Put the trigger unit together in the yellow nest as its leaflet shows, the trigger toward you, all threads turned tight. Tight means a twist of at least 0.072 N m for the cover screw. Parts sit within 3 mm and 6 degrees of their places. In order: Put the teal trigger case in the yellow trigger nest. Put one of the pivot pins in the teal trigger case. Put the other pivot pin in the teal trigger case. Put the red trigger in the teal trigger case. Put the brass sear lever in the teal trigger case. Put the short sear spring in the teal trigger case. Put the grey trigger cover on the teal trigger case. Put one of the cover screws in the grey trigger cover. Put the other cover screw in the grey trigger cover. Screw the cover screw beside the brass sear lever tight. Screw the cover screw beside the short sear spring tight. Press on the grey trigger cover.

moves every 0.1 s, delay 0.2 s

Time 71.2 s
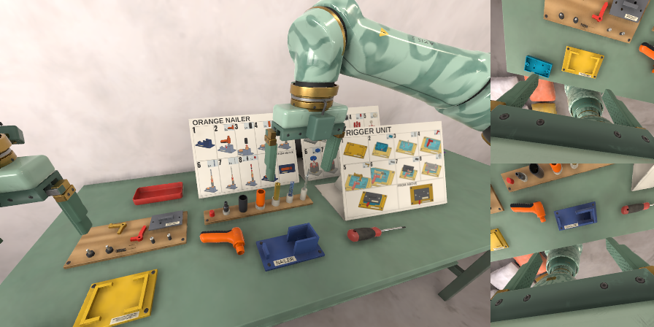C531 R527548324500600500597500525110e593516304 L421560296500600500597500526110e375530245 E485531

E502501
E518506
E547515
E580526
E604534
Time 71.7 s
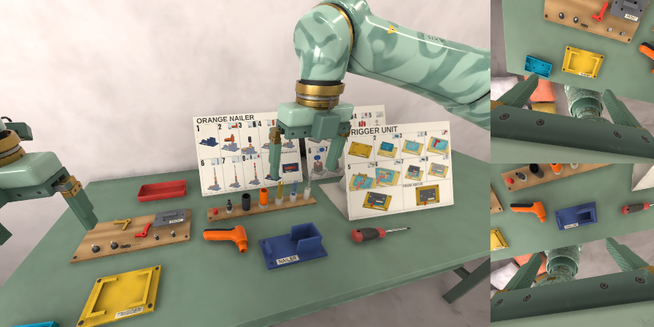C532 R531548323500600500598500521110e596515301 L424560299500600500598500522110e376530250 E488532

E612536
E601532
E572523
hold
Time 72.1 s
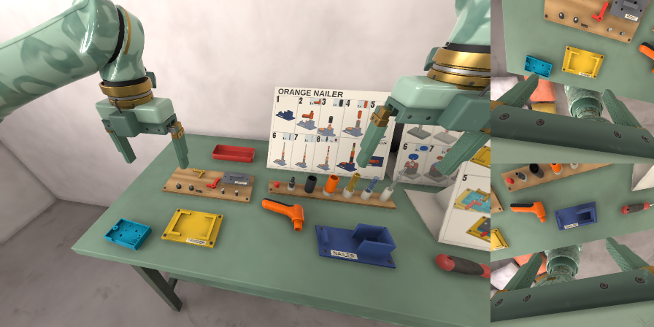C540 R569545302500600500598500478110e618512255 L461557326500600500598500479110e397527302 E513540

hold
hold
hold
hold
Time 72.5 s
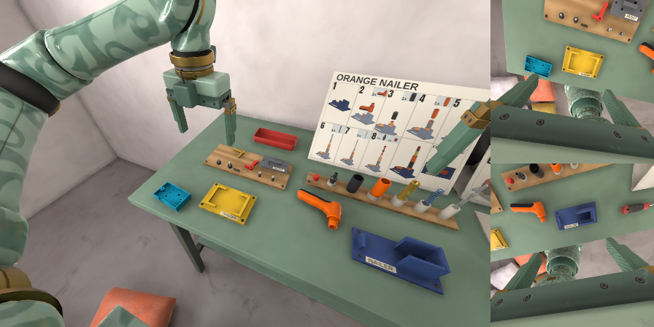C543 R581544289500600500592500460110e621511233 L480556333500600500592500461110e412526320 E523543

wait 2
L493506498500509500466e492503497
L484513497500520500500e483506493
L473523496500534500500e474517489
L465531495500546500500
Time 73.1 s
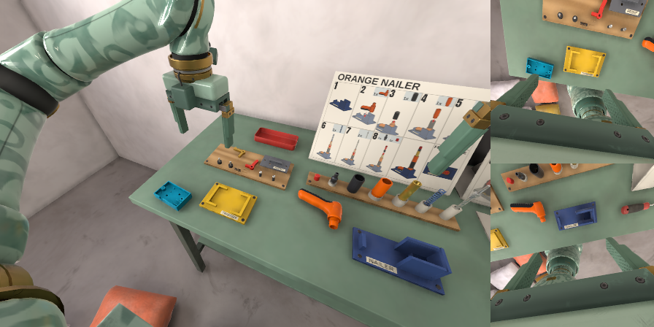C543 R581544289500600500592500460110e620511233 L478558332500600500587500451096e411526320 E524543

L460536495500553500500
L458537494499556500500
L458536494499555501500
L460536494500552501500
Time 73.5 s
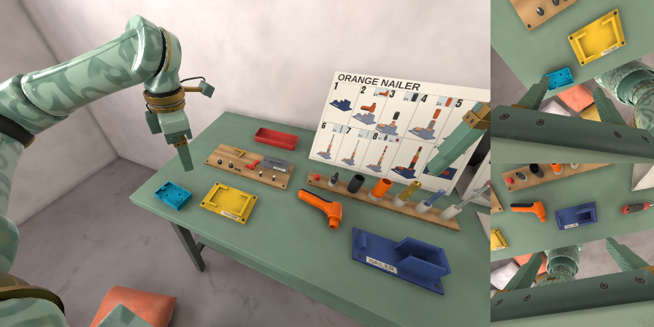C543 R581544289500600500592500460110e621511233 L463572331501600500534500406076e398538313 E524543

L467540494500545500500
L475544496500535500500
L484538498500521501500
L493526498500508500500
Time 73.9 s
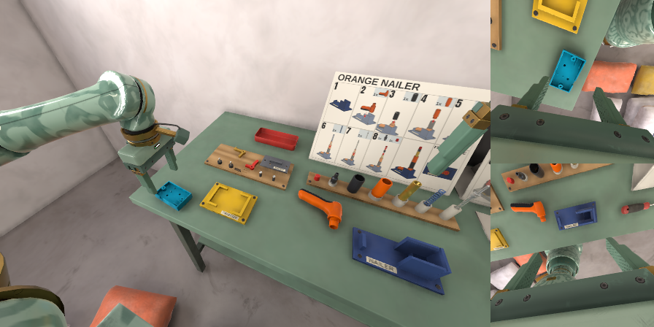C543 R581544289500600500592500460110e621511233 L447590329501600500462500407076e383545299 E524543

L499513499500502500500
L500504499
hold
hold
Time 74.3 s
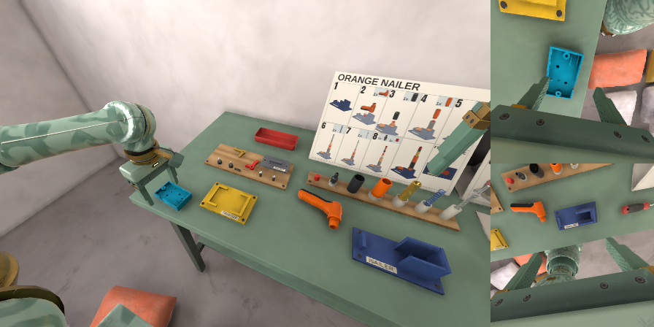C543 R581544289500600500592500460110e621511233 L444600328500600499450500413076e380546295 E524543

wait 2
L504504503
L508510507500501500500
L509514507
L508515506
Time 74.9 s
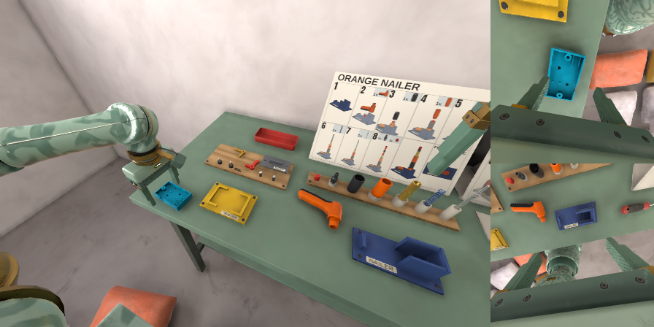C543 R581544289500600500592500460110e621511233 L445602329500600500450500413076e380547295 E524543

L505514504
L502511502
L500506500
hold
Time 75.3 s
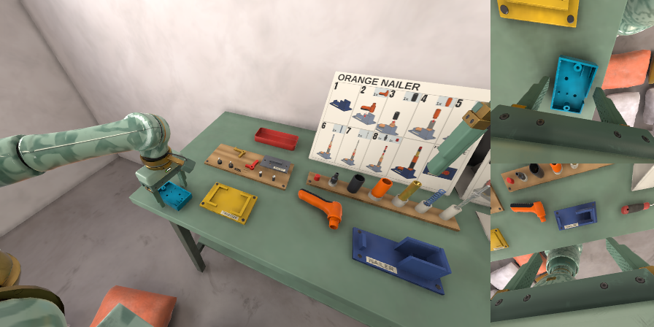C543 R581544289500600500592500460110e621511233 L448608332500600499449499414076e383552299 E524543

L500499500501500500500
L500499500
hold
L500500499500500500476
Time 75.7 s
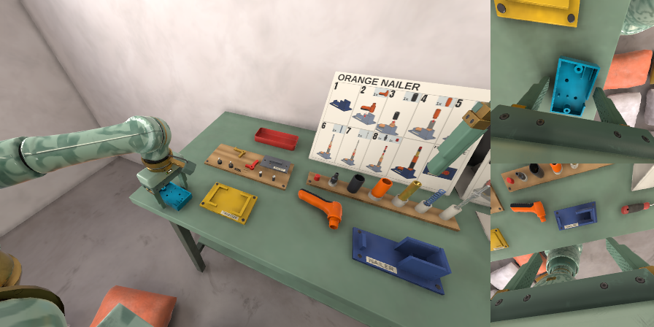C543 R581544289500600500592500460110e621511233 L448609332500600500449500414076e384552298 E524543

hold
hold
hold
L500498500
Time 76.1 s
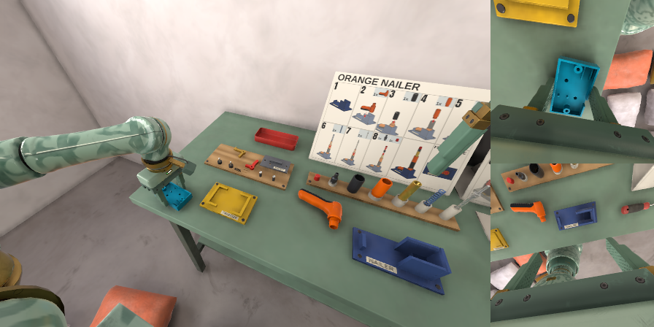C543 R581544289500600500592500460110e621511233 L448609332500600500449500414058e384552298 E524543

L501489500500500500492
L506481499
L524485497500498500500e517512516
L544492496500496500500
L556496495500496500500
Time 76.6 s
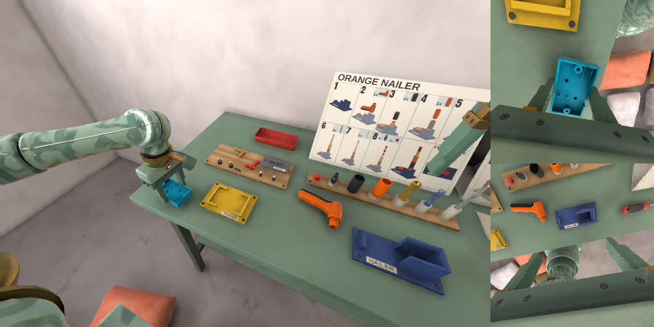C543 R581544289500600500592500460110e621511233 L451604332500600500450500413058e384552299 E524543

L559498494500496500500
L557499494500495499500
L552499495501495499500
L540500496
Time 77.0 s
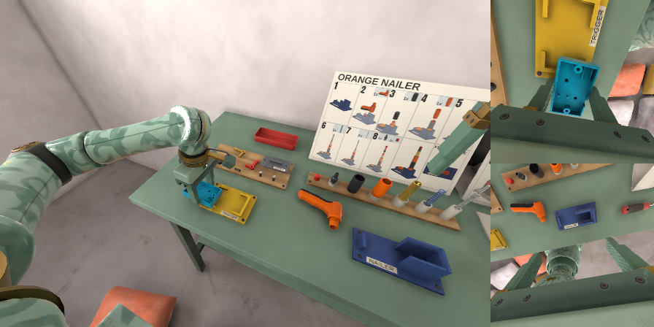C543 R581544289500600500592500460110e621511233 L475603329499600499456499410058e402560313 E524543

L526500497500498499500
L512499498
hold
hold
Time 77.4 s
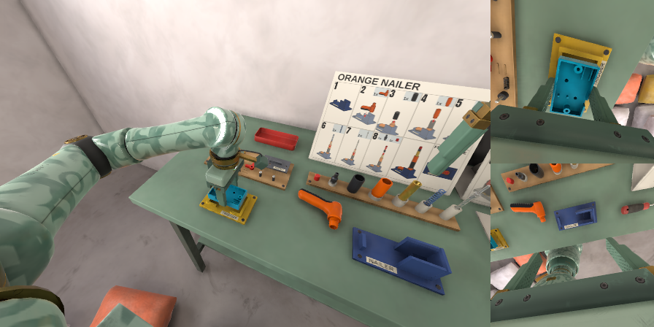C543 R581544289500600500592500460110e621511233 L490603328500600500460500408058e418561321 E524543

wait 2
L499500499
L499502497
L499502497
hold
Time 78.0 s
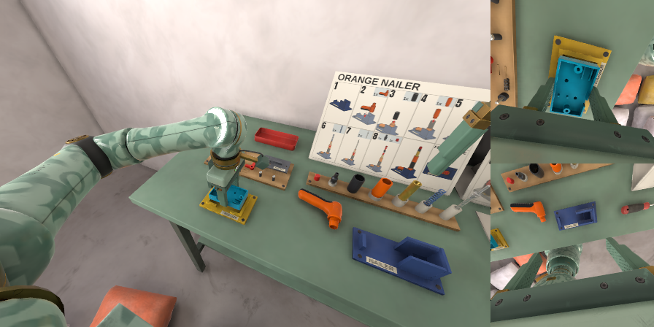C543 R581544289500600500592500460110e621511233 L490603327500600500460500408058e419561321 E524543

L500501499
L500503499
L500504499
L500505500
